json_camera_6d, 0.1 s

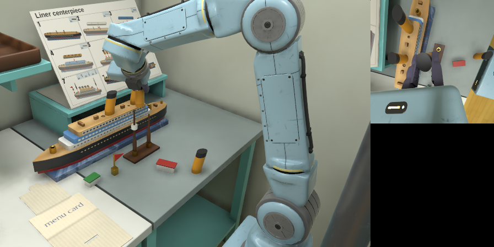R -114 -98 892, 11 42 90, 97 16 -19, 23. Camera 571, 6 -87 -49
{"arm": {"position": [-0.114, -0.098, 0.892], "rotation": [0.225, -0.892, 0.391, 0.968, 0.160, -0.192], "gripper": 0.023}}

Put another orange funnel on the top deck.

{"arm": {"position": [-0.146, -0.106, 0.931], "rotation": [0.413, -0.819, 0.399, 0.890, 0.270, -0.367], "gripper": 0.000}}
